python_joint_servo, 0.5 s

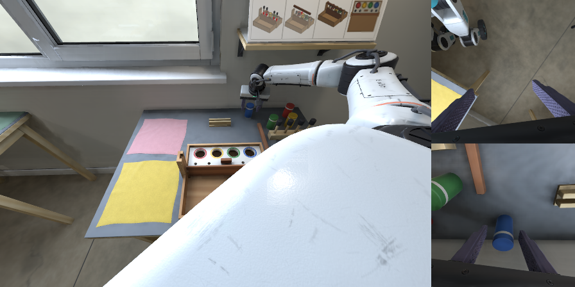R joints 84 75 -104 76 -110 57 -118, 494 -641 59, 25 -33 -91, 79 62 -1, 70. L joints -9 110 21 121 112 -89 36, 341 371 262, 0 0 -100, 0 100 0, 128. Torso joints 346. Base. Head -42 50. Camera 128 -52 550, 48 -43 -77, -67 -74 0
right.servo_j([1.463, 1.316, -1.818, 1.327, -1.917, 0.994, -2.051])
right.gripper.move(0.070)
left.servo_j([-0.156, 1.913, 0.359, 2.106, 1.958, -1.558, 0.621])
left.gripper.move(0.128)
torso.move(0.346)
base.move(0.000, 0.000, 0.000)
head.move(-0.733, 0.874)

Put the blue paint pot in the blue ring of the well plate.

right.servo_j([1.454, 1.290, -1.812, 1.266, -1.895, 0.977, -2.083])
right.gripper.move(0.064)
left.servo_j([-0.156, 1.914, 0.359, 2.105, 1.958, -1.557, 0.621])
